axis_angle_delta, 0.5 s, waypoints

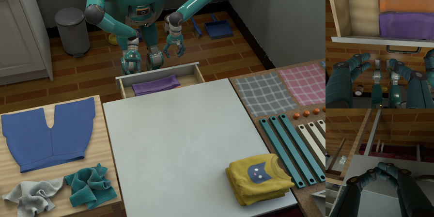R 522 -152 708, 73 -23 -65, 11 97 -22, 0, tips 0 -5 145, 12 4 147, -12 3 145. L 519 91 819, 0 0 -100, 0 -100 0, 43, tips 0 31 145, 12 -29 147, -12 -29 146. Base. Camera 1729 -359 1993, -58 19 -79, 28 96 2

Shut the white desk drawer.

right position: 4.1 -0.2 0.1; rotation: 0.36 -0.83 -0.43 0.2; thumb: 0.0 0.2 -0.1; index: 0.0 -0.2 -0.1; middle: 0.0 0.0 0.0
left position: 0.0 0.0 0.0; gripper: 4.3; thumb: 0.0 0.0 -0.1; index: 0.0 0.0 -0.1; middle: 0.0 0.1 0.0
base: 0.0 0.0 0.0
